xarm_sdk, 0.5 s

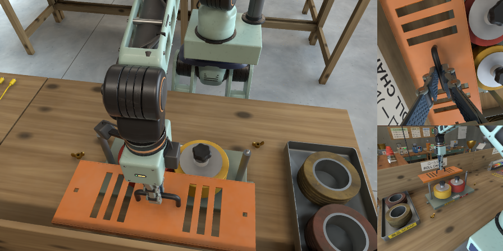R 678 -68 213, 1 0 -100, -100 0 -1, 11. Base. Camera 909 30 729, -63 -9 -77, -15 99 1
arm.set_servo_cartesian([677.8, -68.5, 212.7, -179.3, 0.2, -89.8])
arm.set_gripper_position(66)
base.move(0.0, 0.0, 0.0)

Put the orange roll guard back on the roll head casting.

arm.set_servo_cartesian([576.2, -67.6, 279.1, -179.5, 0.3, -89.9])
arm.set_gripper_position(0)
base.move(0.0, 0.1, 0.0)
